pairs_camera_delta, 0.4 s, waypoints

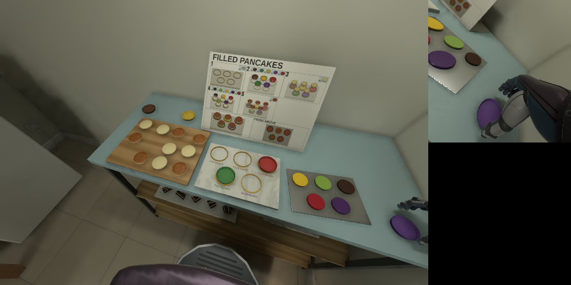R 524 212 419, 0 63 78, 22 -76 62, 74, tips 12 -4 104, 18 82 105, 3 83 105, -10 83 103, -23 81 89. Base. Camera 504, 0 -63 -77

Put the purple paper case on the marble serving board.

position x=+8 y=+12 z=+8 rotation rx=-0.2 ry=+0.9 rz=+1.1 grip=+1 thumb thumb_x=+0 thumb_y=+0 thumb_z=+0 middle middle_x=+0 middle_y=+1 middle_z=+0 ring ring_x=+0 ring_y=+0 ring_z=+0 little little_x=+0 little_y=+1 little_z=+0
